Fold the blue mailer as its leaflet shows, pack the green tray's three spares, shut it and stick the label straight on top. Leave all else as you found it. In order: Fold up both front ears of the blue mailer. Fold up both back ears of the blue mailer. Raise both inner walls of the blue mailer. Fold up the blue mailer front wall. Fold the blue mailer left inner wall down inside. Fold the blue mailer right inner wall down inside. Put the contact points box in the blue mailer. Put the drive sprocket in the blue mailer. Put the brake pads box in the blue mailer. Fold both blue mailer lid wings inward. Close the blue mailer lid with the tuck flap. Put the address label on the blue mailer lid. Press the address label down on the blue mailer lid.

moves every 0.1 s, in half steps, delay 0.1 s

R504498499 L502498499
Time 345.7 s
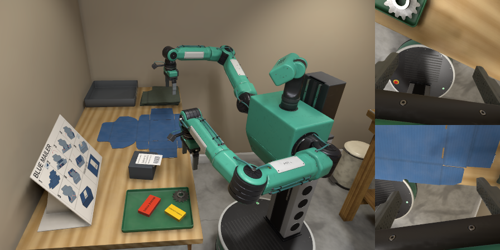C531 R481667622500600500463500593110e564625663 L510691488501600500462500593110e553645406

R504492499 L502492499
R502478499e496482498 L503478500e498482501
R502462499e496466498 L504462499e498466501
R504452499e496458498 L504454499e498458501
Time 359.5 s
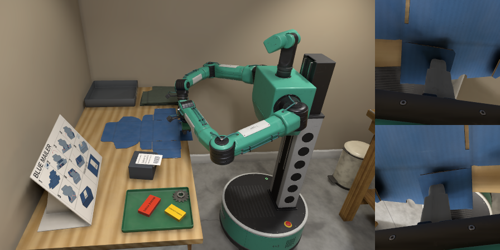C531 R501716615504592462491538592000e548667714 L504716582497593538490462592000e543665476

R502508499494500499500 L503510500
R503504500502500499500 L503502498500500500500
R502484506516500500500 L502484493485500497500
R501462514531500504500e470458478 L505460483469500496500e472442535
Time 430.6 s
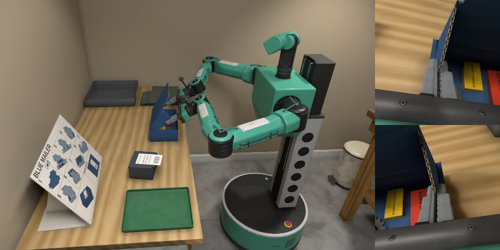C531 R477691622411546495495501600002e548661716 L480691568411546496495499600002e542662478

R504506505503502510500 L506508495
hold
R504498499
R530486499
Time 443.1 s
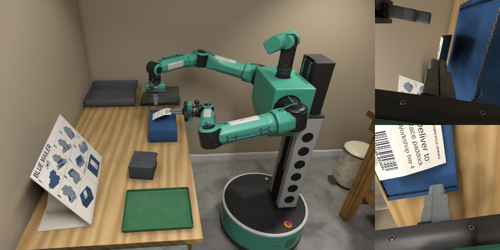C531 R460686613500600500400500491000e527635679 L482690600401507508507600500000e533668504

hold
L502498496
hold
L502498496
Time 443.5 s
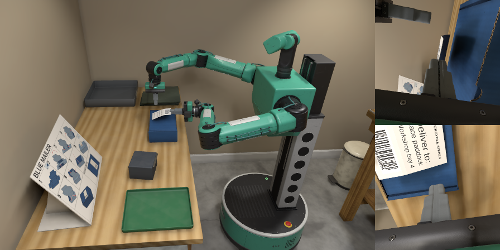C531 R460686613500600500400500491000e527635679 L482690600401507509507600500000e533668503

hold
hold
hold
R501512466 L508514504502498496500
R501526433 L515528509502498493500
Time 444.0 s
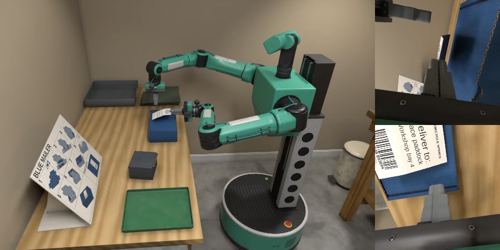C531 R460686613500600500400500491000e526635677 L482690599401507508508600500000e534669504

R503540426 L512530506501500492500e500512510
R505544442 L506524501501500492500
R505546468 L503512500501500494500
R503542490 L503506500
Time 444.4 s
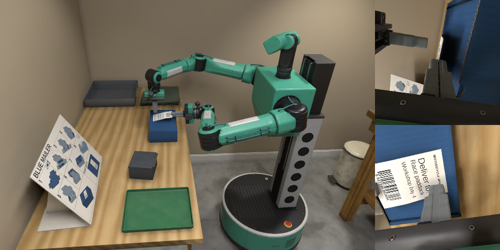C531 R461695599500600500400500491000e523640668 L484697601401514508514599502000e534671505

R503534500
R503522500
R502512499 L502498499
R502508499500498500500 L502498499500500500514
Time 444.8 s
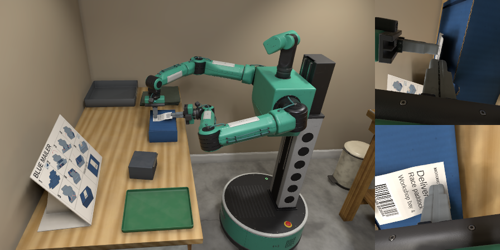C531 R461701599500600500400500491000e523643669 L483697601401514508514599501000e534671505

L504494499
L510488500
L524488501
R502504499 L540492502500500500506
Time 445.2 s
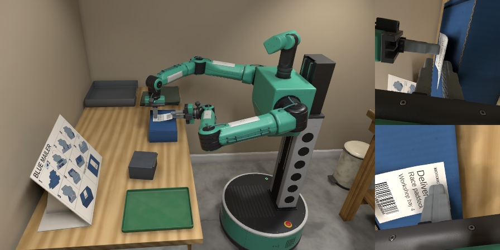C531 R461701599500600500400500490000e523643668 L485696601401514508514599501014e534671505

R506496501e499492496 L547488504500500497500
R513486500e501486502 L544480498501500492517
R540486502 L530470471502500483500
R558490502 L515462445503500475518e509470437
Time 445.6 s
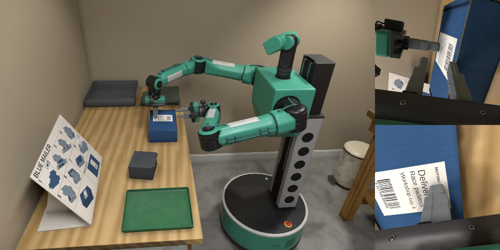C531 R461700599500600500400500490000e523642669 L493694601402517508517598502038e534671506

R547508504 L505462429502500470500e515468422
R521520501 L503464426502500468518e519468421
R507518499 L500470426504500466500e523472420
R503506498 L498472427504500466518e527474425
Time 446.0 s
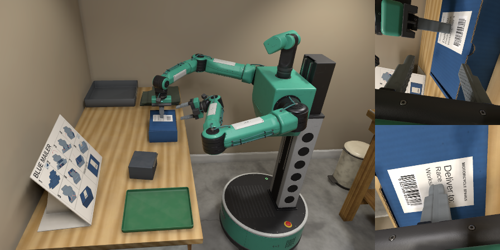C531 R470701600500600500400500490000e525641675 L495685586409540509540591504074e538663486

R507496499 L498478427504500466500e531480429
R514486499 L498482430502500468517e530478435
R538486503 L496482431502500468500
R558492505 L499482437504500469500
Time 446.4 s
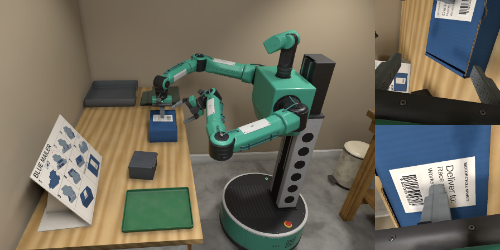C531 R472700599500600500400500490000e526641678 L494681571421561510562579505110e544658472

R545508505 L500488462502500480500
R521520501 L500496487
R507518502 L499500498
R503504500
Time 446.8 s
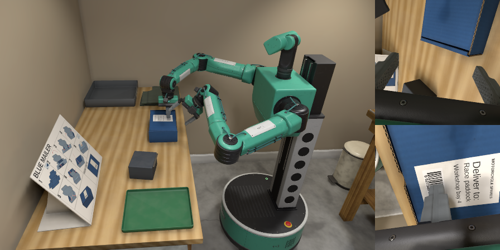C531 R480701600500600500401500490000e527642681 L494679564429570511570571506110e547657467

R503490500
R503474500
R501474502
hold
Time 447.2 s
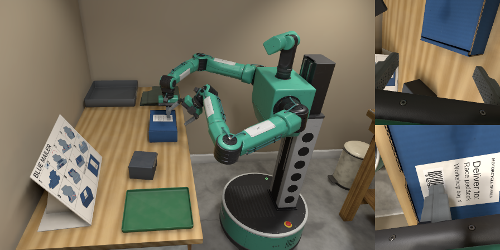C531 R480699600500600500401500490000e527641681 L493680564429570511570571507110e547657467

L503498500
R502498499
hold
hold
R501460517501500502529e505476506
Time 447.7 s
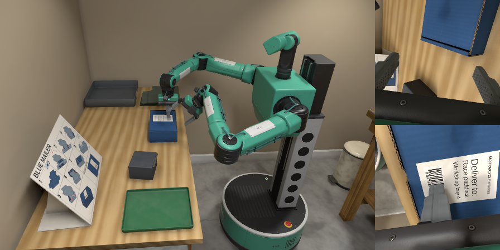C531 R480698600500600500400500490000e527640681 L494679564429570511570571507110e547657467

R498424540501500502540e516462526
R497422567500500500540e522466541
R496446588500500500540
R494460602500500500540
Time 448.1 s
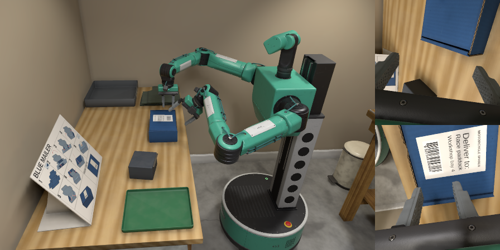C531 R478684613500600500400500490064e532634690 L494680564429570511570571507110e547657467

R494464605500500500540
R494468605500500500526e535494557
R495470596e534492549
R497480561
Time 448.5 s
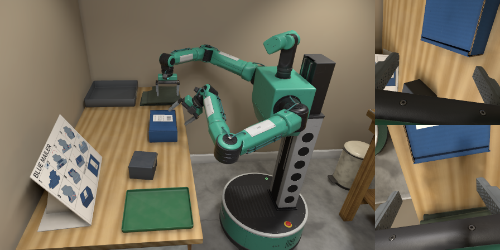C531 R476678633500600500401499490109e538633701 L494679564429570511570571507110e547657467

hold
hold
hold
hold
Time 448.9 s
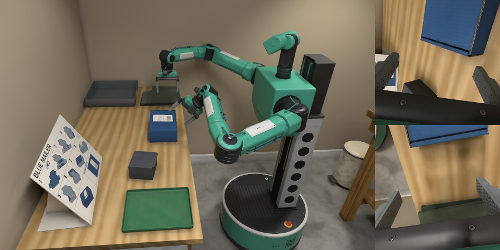C531 R476677638500600500401500490109e541632705 L493680564429570511570571507110e547657467

R503498500
hold
hold
hold
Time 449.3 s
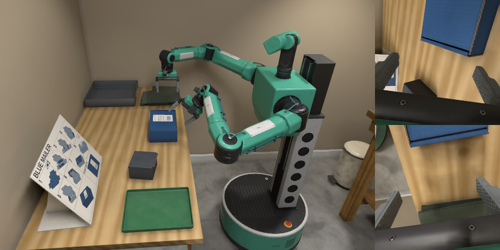C531 R476677638500600500401500490109e541632705 L494679564429570511570571506110e547657467

hold
hold
hold
hold
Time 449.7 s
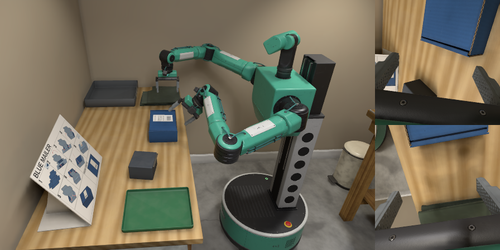C531 R476677638500600500401500490109e541632705 L494679564429570511570571506110e547657467

done
